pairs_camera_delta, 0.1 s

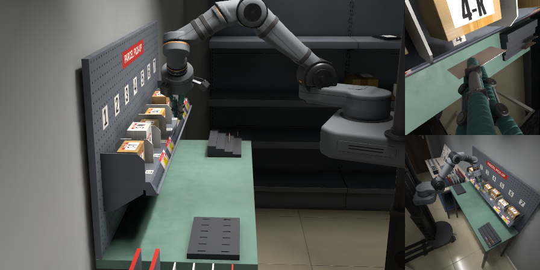R -78 -69 1799, 0 66 75, -43 -68 59, 4. Camera 706, -1 -96 -29

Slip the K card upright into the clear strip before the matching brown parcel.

position x=-4 y=+1 z=-1 rotation rx=-0.2 ry=+0.0 rz=-0.1 grip=-4
